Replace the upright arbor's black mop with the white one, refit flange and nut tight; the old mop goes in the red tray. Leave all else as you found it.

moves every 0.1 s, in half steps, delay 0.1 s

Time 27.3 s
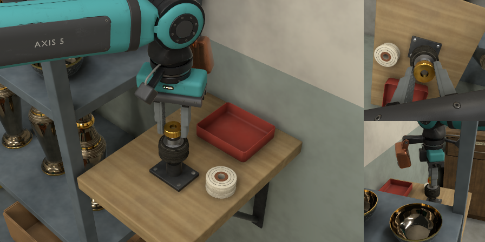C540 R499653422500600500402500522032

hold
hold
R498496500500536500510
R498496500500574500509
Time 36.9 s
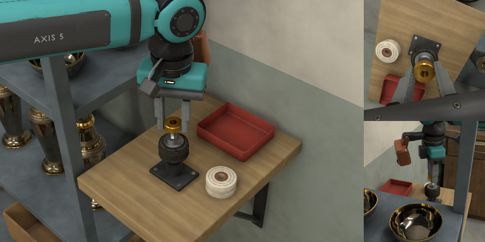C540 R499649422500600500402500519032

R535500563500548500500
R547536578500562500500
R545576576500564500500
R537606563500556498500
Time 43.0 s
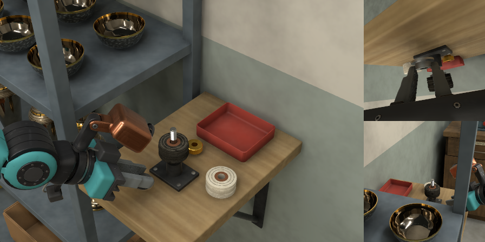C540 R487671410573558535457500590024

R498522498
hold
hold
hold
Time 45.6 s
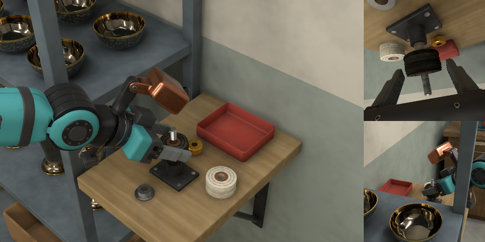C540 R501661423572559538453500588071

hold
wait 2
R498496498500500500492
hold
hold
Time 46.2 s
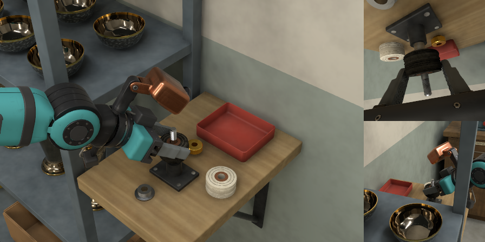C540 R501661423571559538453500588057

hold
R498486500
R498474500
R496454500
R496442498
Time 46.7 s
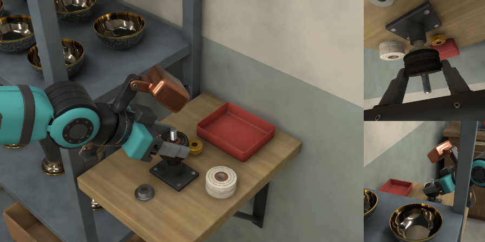C540 R501659423571559538453500588057

R498432498
R498428500
R502428502
R507428509500496498500
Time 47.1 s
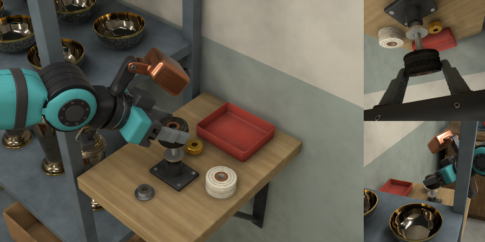C540 R501648423571559538453500588057

R531438528500486498500
R558450553500476498500
R584466574500466500500
R596478586502460500500
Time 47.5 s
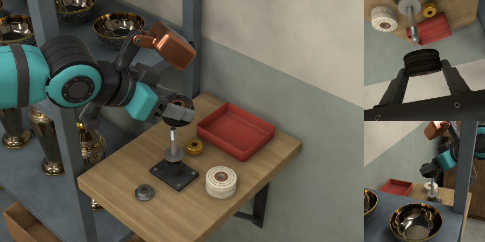C540 R505640427569559541449500586057

R598482590502458500500
R598488590502456498500
R596500590502456498500
R591522585502456498500
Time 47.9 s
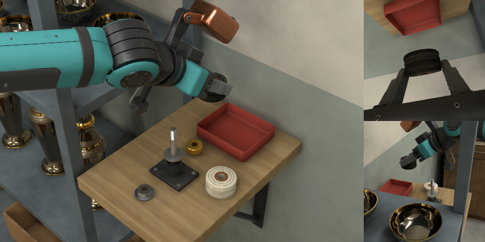C540 R523637443556560557429500570057

R571558565502464498500
R545592544502470498500
R519610522502480498500
R505612509502486500500
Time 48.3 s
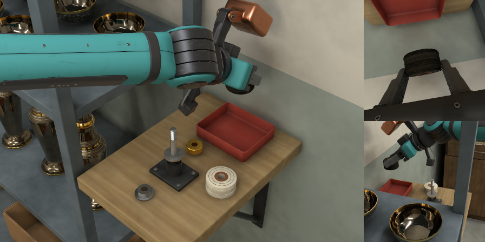C540 R534644453545559567417500556057

R498592502500490500500
R496570500
R496544500
R496524500500498500500
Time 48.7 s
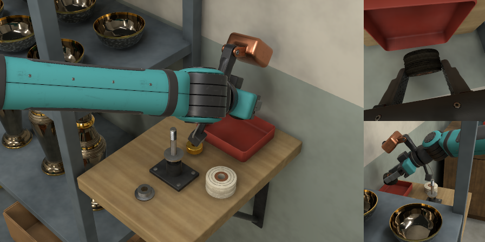C540 R535661454541558570413500550057

R496510500
hold
hold
R498498500
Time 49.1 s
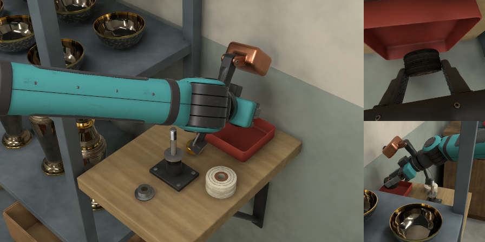C540 R535664454540558571413500549057

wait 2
R498506500
R498514500
R498528502
R498536502
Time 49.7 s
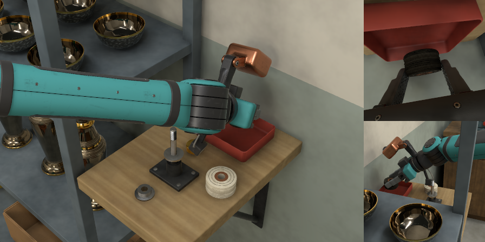C540 R535665454540558571413500549057

R498536500
R498532500
R496522500
R496514500
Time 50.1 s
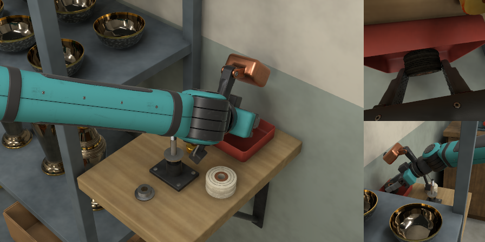C540 R535671454540558571413500549057

hold
hold
hold
R498498500500500500510
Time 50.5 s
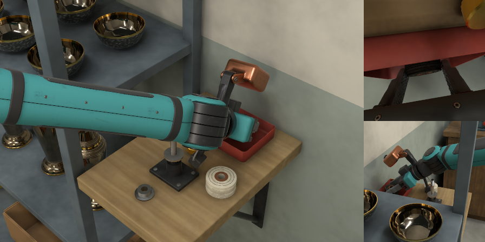C540 R535673454540558571413500549057

R498498500500500500509
hold
hold
R498494500
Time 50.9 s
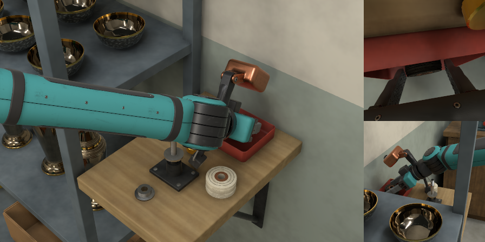C540 R535673454540559571413500549066

R498486500
R498472498500500500503
R497448488500502500500
R499430472500506500505
R501432438498514500500
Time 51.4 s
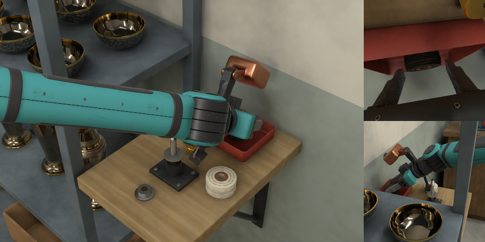C540 R535670454540559571413500549069

R503448406498524500505
R496474383500530500500
R487494372500534500500
R465506375500536500500
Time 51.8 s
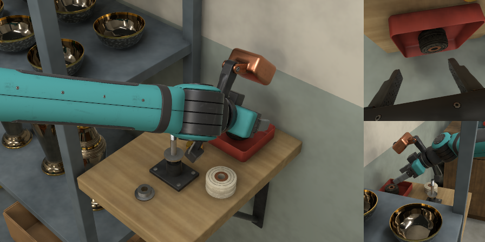C540 R535661441547559566419500558079

R448512381498536500500
R432512397498534500500
R430510411498530500500
R439508434498524500500
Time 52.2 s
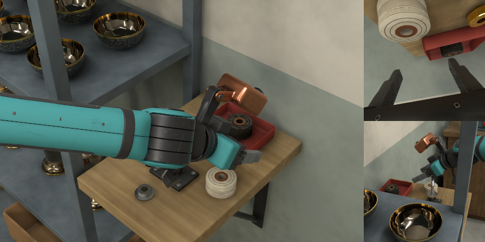C540 R529663422558559556431500572079

R453506452498516500500
R469504470498510500500
R482502482498506500500
R489500491
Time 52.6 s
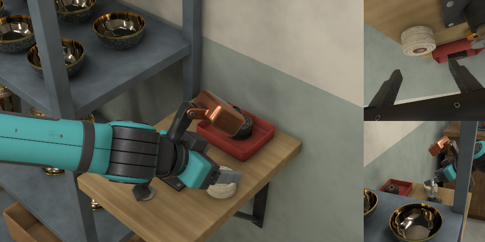C540 R521664413564559549439500580079

hold
hold
hold
R502506502
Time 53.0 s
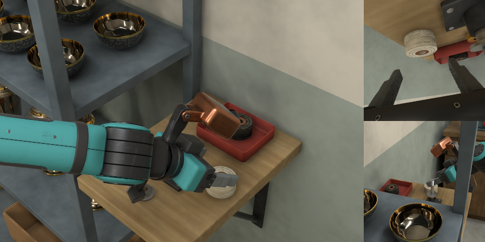C540 R520664411565559548441501580079

R507516507500500500497
R516536514
R522548517500500500496
R518550514
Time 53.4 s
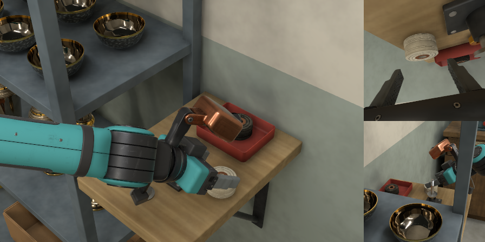C540 R521668413565559548441500580072

R511542509
R503528504
R500516502
R498508500
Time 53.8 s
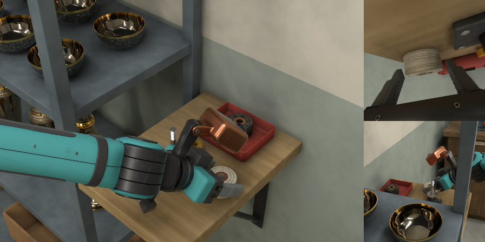C540 R524675414565559548441500580072

hold
hold
R498498500500500500478
hold
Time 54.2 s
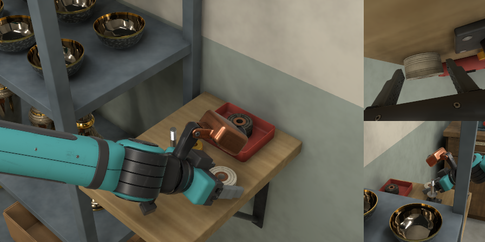C540 R524676414565559548441500580072

hold
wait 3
R498484500500500500490
R496470500
R496440500500502500500
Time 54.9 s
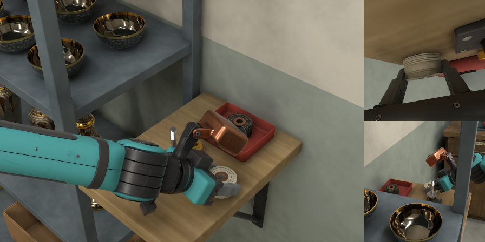C540 R524676414565560548441500580056

R496414500
R496388500
R492374501500504500500
R475372509500506500500
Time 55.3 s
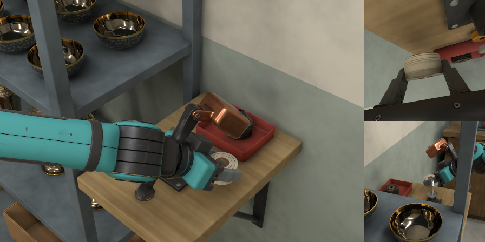C540 R523664414565560547441500581056

R453378519500510498500
R426400529500514498500
R405424537502518498500
R399458540502518500500
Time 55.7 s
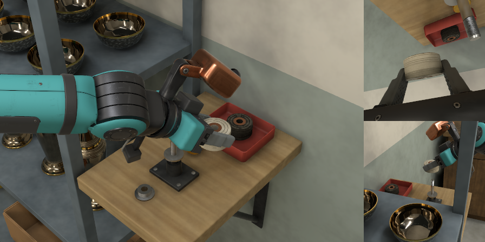C540 R518645417567560544445500583056

R407484537502516500500
R435512524500510500500
R464524514
R487528505
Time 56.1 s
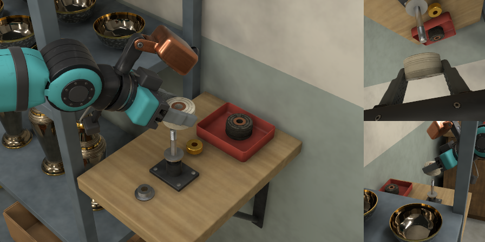C540 R503641423571559538453500588056

R496520500
R498510498
hold
hold
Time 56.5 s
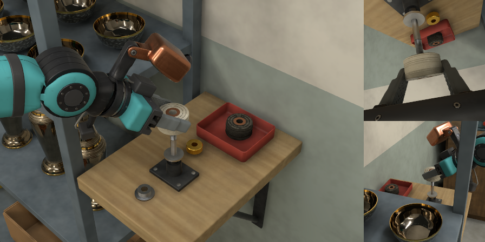C540 R502645423571559537453500588056

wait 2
R498500500
R498504500
R498508500
R498510498
R498512498
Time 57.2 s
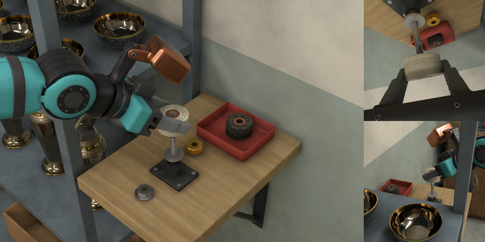C540 R502646423571559537453500588056

R498512498
R498512500
R498512500
R498512500
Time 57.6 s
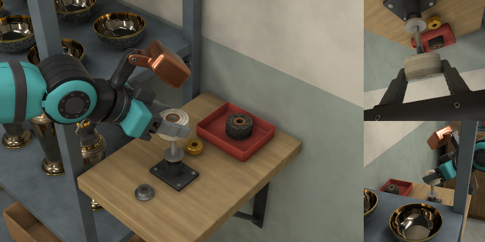C540 R502648423571559537453500588056

R498512498
R498512498
R498512498
R498512500
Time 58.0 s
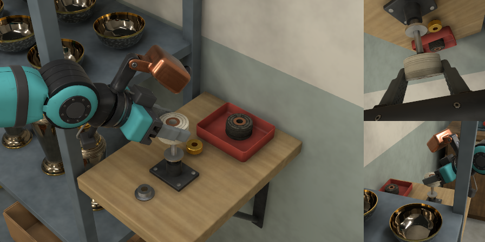C540 R502651423571559537453500588056

R498512500
R498512500
R498512498
R498512498
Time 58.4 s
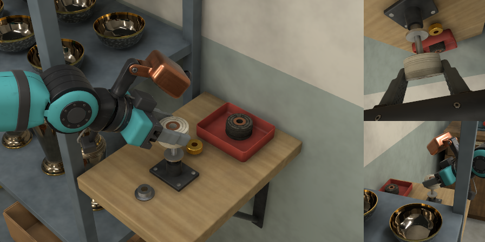C540 R502653423571559537453500588056

R498512498
R498512500
R498512500
R498512500
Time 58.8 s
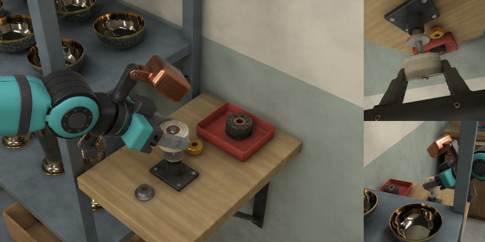C540 R502655423571559537453500588056

R498512500
R498512498
R498512498
R498512498
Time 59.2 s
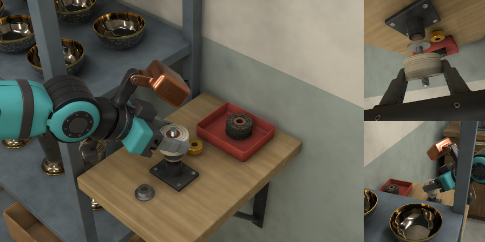C540 R502658423571559537453500588056

R498512500
R498512500
R498512500
R498512498
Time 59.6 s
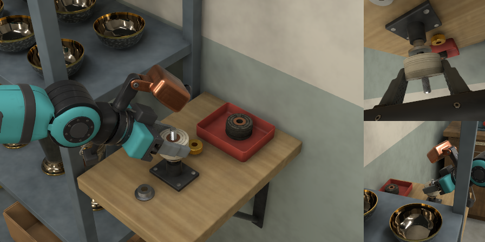C540 R502660423571559537453500588056

R498510498
hold
hold
hold
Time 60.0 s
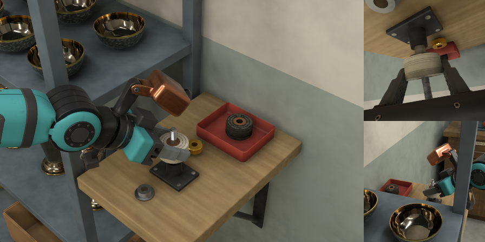C540 R502662423571559537453500588056

R500498500500500500514
hold
hold
hold
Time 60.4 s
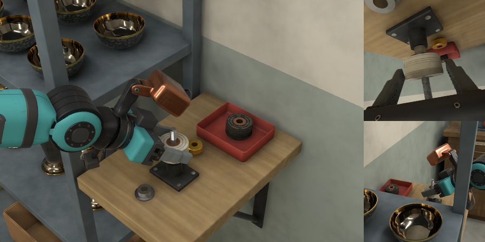C540 R502662423571559537453500588070

R496498498
R487496492
R474496485
R447494472
R425496457500502500488
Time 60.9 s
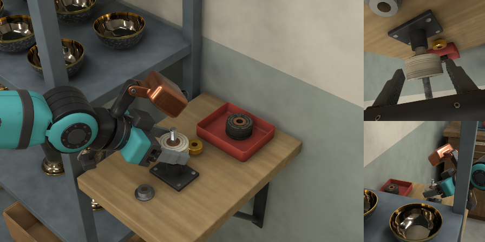C540 R500662422571559537453500588070

R414510443500502498500
R419522436502504498481
R440532443502504498500
R463532455502506498479
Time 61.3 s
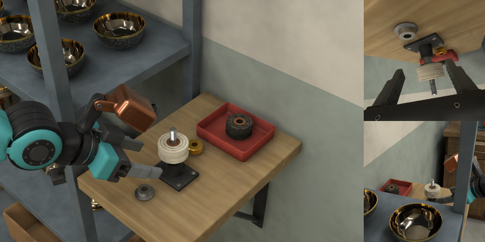C540 R487664413572558537455500589070

R481524472
R490518481
hold
hold
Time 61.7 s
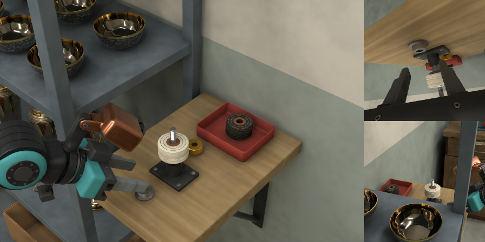C540 R484668409574558536457500590049

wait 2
R504504500
R510512503500500498495
R517524506
R519534508500500498497
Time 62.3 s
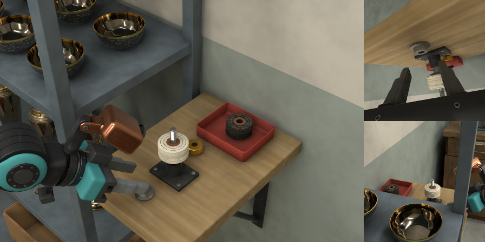C540 R484669409574558536457500590044

R515536506
R510530503
R504520500
R500512500
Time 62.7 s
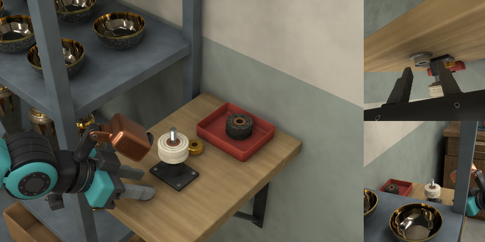C540 R487675410574557536457500590041

hold
hold
hold
R498498498500500500476
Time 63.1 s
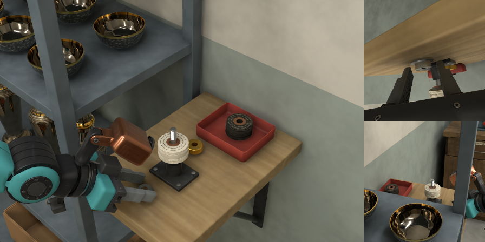C540 R487676410574557536457500590041

hold
hold
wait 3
R498486500500500500490
R498470500
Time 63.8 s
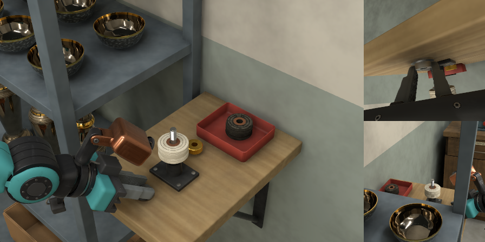C540 R487676410574557536457500590025

R498438500
R500410500
R502382500
R505368505
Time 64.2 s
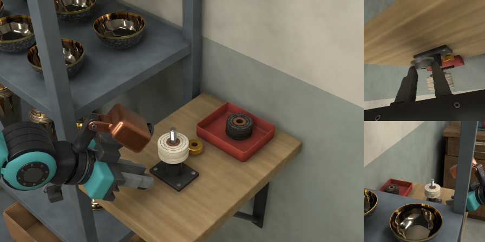C540 R487665410574557536457500590024

R522370521500498500500
R542386539500496500500
R562416558
R571446565500496500500
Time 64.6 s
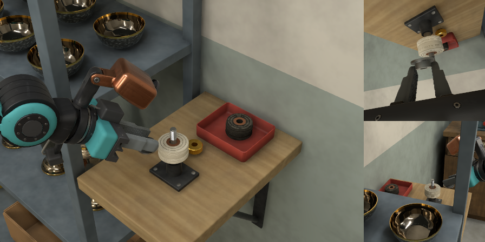C540 R491647414573558536456500590024

R558478555502496498500
R538502537
R516514516502498498500
R505512505
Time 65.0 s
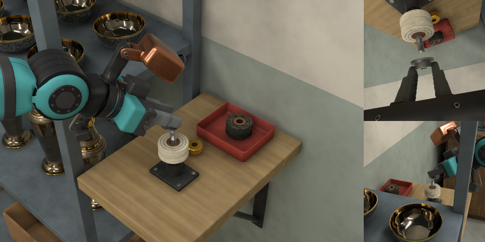C540 R500644422573557538454500589024

R500508500
hold
hold
hold
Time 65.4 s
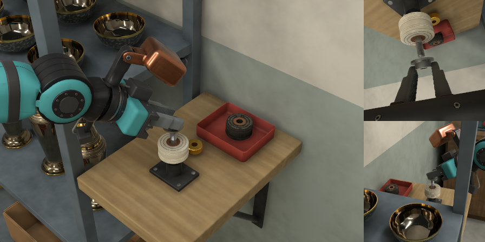C540 R501646423573557538454500589024

hold
R500500500
R500502500
R500506500
R498508500
R498510498
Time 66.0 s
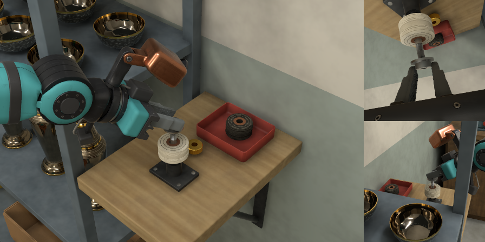C540 R501647423573557538454500589024

R498512498
R498512498
R498512500
R498510500
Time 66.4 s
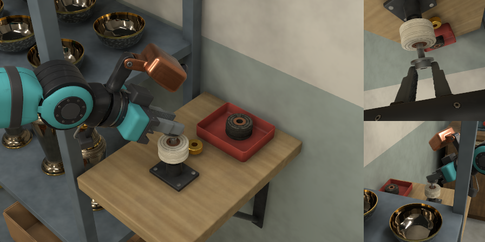C540 R501649423573557538454500589024

R498510500
R498510498
R498512498
R498512498
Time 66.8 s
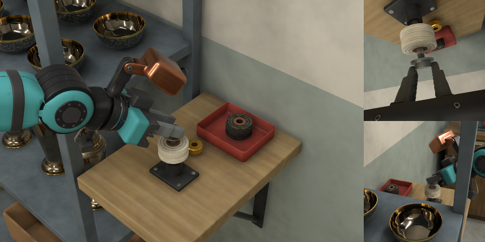C540 R501651423573557538454500589024

R498512500
R498512500
R498512500
R498512498
